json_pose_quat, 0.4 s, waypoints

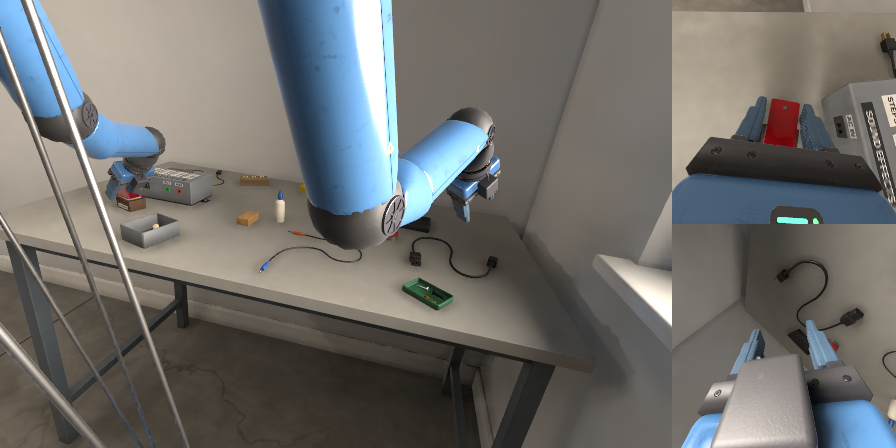R 672 -332 182, 68 -14 -72, -60 46 -66, 61. L 507 593 37, 3 67 -74, 100 -5 0, 48. Base. Camera -119 -370 401, 85 38 -38, 44 -89 10
{"right": {"position": [0.672, -0.332, 0.182], "rotation": [0.284, -0.458, 0.805, -0.247], "gripper": 0.061}, "left": {"position": [0.507, 0.593, 0.037], "rotation": [0.247, -0.676, -0.644, -0.260], "gripper": 0.048}, "base": [0.000, 0.000, 0.000]}

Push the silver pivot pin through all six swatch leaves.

{"left": {"position": [0.508, 0.594, 0.036], "gripper": 0.042}}
